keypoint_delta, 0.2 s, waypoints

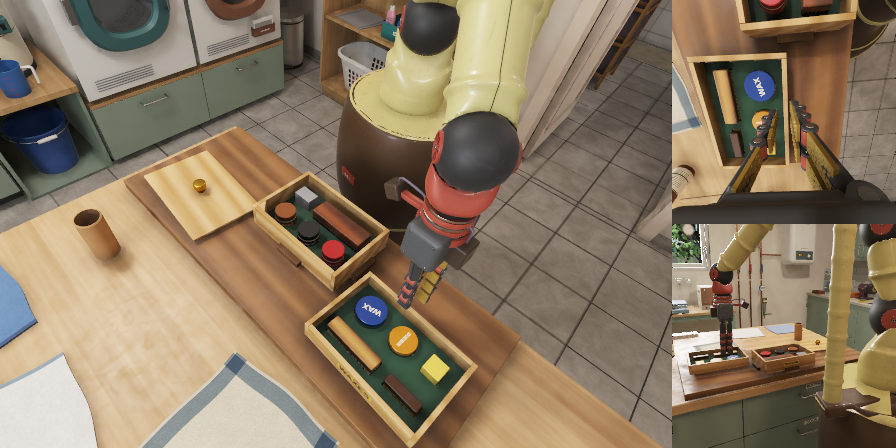R 159 512 308, 0 100 0, 72 1 69, 18. Camera 1505, 6 76 65, 100 -8 0

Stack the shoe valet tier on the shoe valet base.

R500505502501500502501500502
